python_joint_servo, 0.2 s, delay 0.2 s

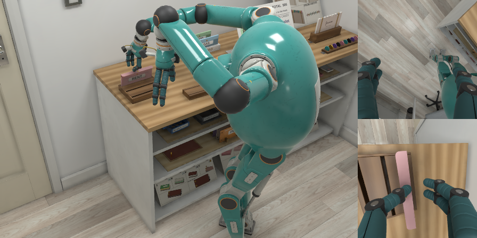R joints 85 42 -68 74 65 -80 93, 633 -162 120, 32 -10 -94, 70 -65 30, 21, tips 0 -19 145, 12 19 147, -12 19 146. L joints -29 109 74 113 -59 111 -50, 283 388 393, 0 1 -100, 1 -100 -1, 126, tips 0 75 145, 12 -74 147, -12 -74 147. Torso joints 471. Base. Camera -39 1378 1059, 21 -77 -60, -96 -28 2
right.servo_j([1.482, 0.726, -1.181, 1.291, 1.129, -1.396, 1.616])
right.gripper.move(0.021)
right.move_thumb(0.000, -0.019, 0.145)
right.move_index(0.012, 0.019, 0.147)
right.move_middle(-0.012, 0.019, 0.146)
left.servo_j([-0.498, 1.904, 1.292, 1.979, -1.025, 1.938, -0.874])
left.gripper.move(0.126)
left.move_thumb(0.000, 0.075, 0.145)
left.move_index(0.012, -0.074, 0.147)
left.move_middle(-0.012, -0.074, 0.147)
torso.move(0.471)
base.move(0.000, 0.000, 0.000)

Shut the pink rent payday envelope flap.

right.servo_j([1.455, 0.714, -1.189, 1.303, 1.104, -1.379, 1.640])
right.gripper.move(0.023)
right.move_thumb(0.000, -0.021, 0.145)
